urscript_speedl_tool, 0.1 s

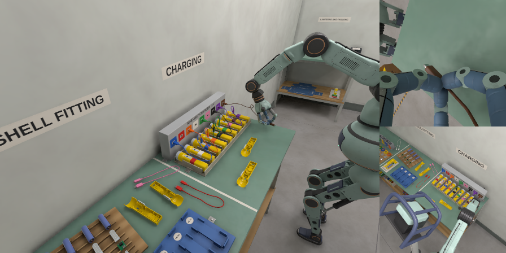R 456 640 1019, 41 84 -37, -63 55 56, 1, tips 0 -9 129, 8 2 133, -8 2 133. Base. Camera 679, -2 53 85, 100 4 0

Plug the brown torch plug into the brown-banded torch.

speedl(in_tool([0.014, -0.014, -0.082, -0.49, -0.18, -0.30]), a=5)
rq_move(255)
set_thumb([0.000, 0.000, 0.000])
set_index([0.000, 0.000, 0.000])
set_middle([0.000, 0.000, 0.000])
set_base([0.000, 0.000, 0.00])
